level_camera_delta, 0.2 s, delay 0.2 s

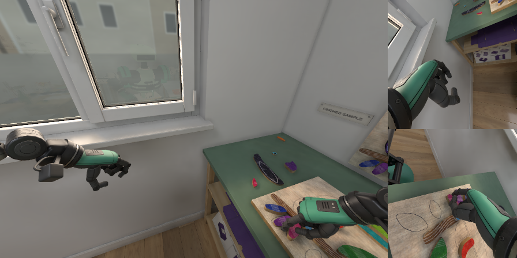R 332 450 177, 14 99 -10, -82 17 54, 0, tips 33 78 95, 29 110 121, 5 40 64, -10 37 59, -22 37 55. L -256 344 280, 0 100 -1, -67 -1 -74, 17, tips 17 -25 106, 17 -69 108, 6 -43 74, -10 -40 66, -21 -39 60. Base. Camera 1289, 0 48 88, 100 1 0

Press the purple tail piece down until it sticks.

R498500504t500500500m500500500r500500500l501500500 L500500500500500500499t500500500i500499501m500500500l499500499 B500500500
